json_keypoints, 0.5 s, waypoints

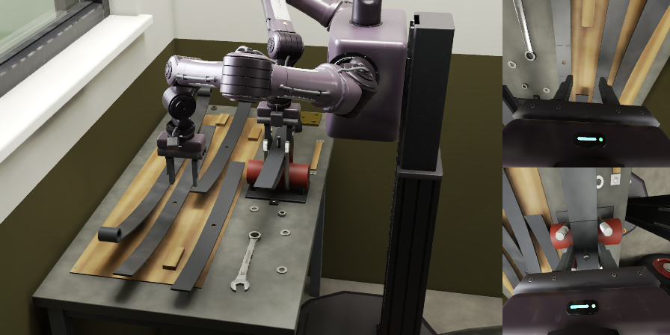R 267 -4 140, 0 0 -100, -100 0 0, 45. L 467 240 148, 0 -1 -100, 100 -1 0, 50. Base. Camera 17 1663 988, 17 -86 -48, -98 -19 -1
{"right": {"points": [267.8, -3.7, 259.8, 299.8, -4.1, 139.7, 234.9, -4.0, 140.0]}, "left": {"points": [467.0, 240.4, 268.2, 502.0, 239.5, 148.2, 432.4, 239.9, 148.1]}, "base": [0.0, 0.0, 0.000]}

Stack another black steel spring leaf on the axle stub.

{"right": {"points": [267.6, -3.9, 245.7, 305.3, -4.5, 125.6, 229.4, -4.4, 125.8]}, "left": {"points": [466.5, 240.3, 268.2, 501.5, 239.4, 148.3, 431.9, 239.9, 148.2]}}
